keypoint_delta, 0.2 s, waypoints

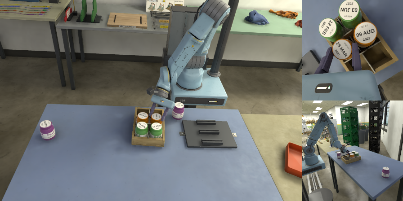R 58 718 795, -33 69 -65, -89 0 45, 47. Camera 803, 5 63 78, 100 -7 0

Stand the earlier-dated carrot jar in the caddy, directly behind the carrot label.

R500500500511499495490499506
